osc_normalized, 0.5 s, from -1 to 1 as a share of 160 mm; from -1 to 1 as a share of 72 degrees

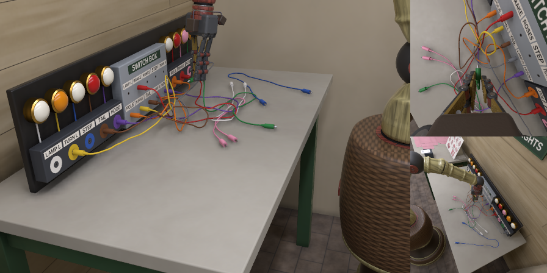R 653 -60 936, 8 18 -98, 92 -39 0, 12. Base. Camera 127 1161 1331, 35 -84 -42, -93 -37 -4

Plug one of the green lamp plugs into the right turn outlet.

[0.304, -0.218, 0.095, 0.016, -0.018, -0.573, 0.89, 0.000, 0.000, 0.000]
